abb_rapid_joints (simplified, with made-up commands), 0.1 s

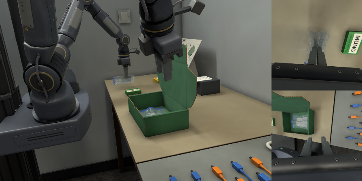R joints 9 7 -35 93 18 76 -54, 369 -416 1058, 23 43 -87, 12 -90 -41, 25. L joints 8 28 -18 104 -15 42 -14, 423 373 877, 0 0 -100, -2 -100 0, 3. Torso joints 508. Base. Camera 178 -904 1173, 22 93 -29, 97 -25 -8
T_ROB_R: MoveAbsJ [9.2,6.5,-35.4,93.5,18.0,76.2,-54.0], v10, fine, tool0;
T_ROB_R: g_MoveTo 24.7;
T_ROB_L: MoveAbsJ [8.2,28.2,-18.0,103.6,-15.3,42.3,-13.8], v10, fine, tool0;
T_ROB_L: g_MoveTo 2.7;
Set_torso [508.4];
Set_base [0.0,0.0,0.0];

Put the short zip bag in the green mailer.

T_ROB_L: MoveAbsJ [3.8,25.1,-15.1,106.5,-18.8,44.7,-18.3], v300, fine, tool0;
T_ROB_L: g_MoveTo 0.0;
Set_base [-0.1,0.0,0.0];
